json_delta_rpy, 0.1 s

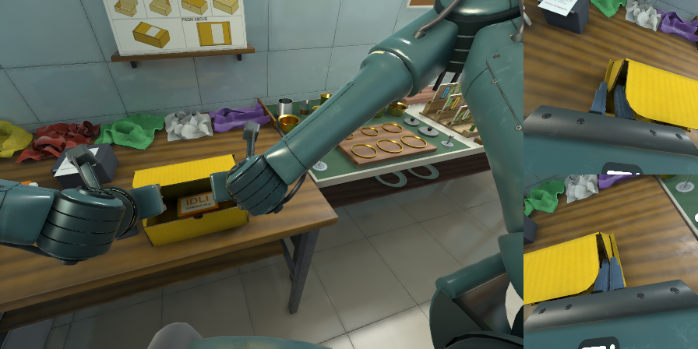R 468 -95 117, 78 -3 -63, -6 -100 -3, 2. L 472 99 119, 78 -1 -62, 2 -100 3, 15. Base. Camera 110 -28 439, 72 -25 -64, -33 -94 0

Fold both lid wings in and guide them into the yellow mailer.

{"right": {"grip": 0.00}, "left": {"position": {"x": -0.8, "y": 0.1, "z": 0.3}, "rotation": {"roll": -0.2, "pitch": 0.2, "yaw": 0.1}, "grip": 0.16}}
